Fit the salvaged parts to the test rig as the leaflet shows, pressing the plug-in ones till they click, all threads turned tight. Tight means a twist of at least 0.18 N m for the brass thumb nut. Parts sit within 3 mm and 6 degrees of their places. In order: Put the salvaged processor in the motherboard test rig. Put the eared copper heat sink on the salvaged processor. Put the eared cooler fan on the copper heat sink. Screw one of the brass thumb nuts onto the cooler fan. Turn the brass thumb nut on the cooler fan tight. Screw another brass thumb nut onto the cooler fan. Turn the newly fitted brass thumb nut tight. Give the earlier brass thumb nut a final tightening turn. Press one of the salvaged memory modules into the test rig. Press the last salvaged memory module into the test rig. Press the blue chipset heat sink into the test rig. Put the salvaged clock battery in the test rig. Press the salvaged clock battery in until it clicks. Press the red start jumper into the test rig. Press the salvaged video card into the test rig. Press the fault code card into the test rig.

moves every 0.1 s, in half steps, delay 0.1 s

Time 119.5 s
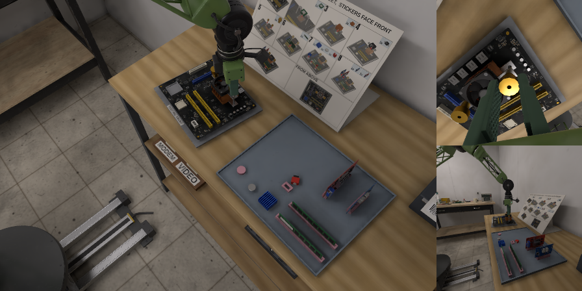C557 R494695417501600500517500401024e413555386

R500506500
hold
hold
R501504502500534500500
R501504502500566500500
R501504502500578500500
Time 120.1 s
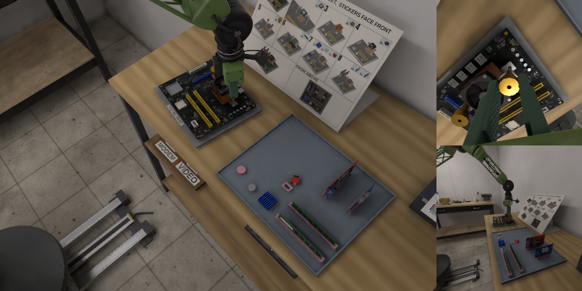C557 R494696417501600500499500400024e414555386

R500504500501580502500
R500504500502578499500
R502504499500578500500
R501504502500580500500
R501504502502580499500
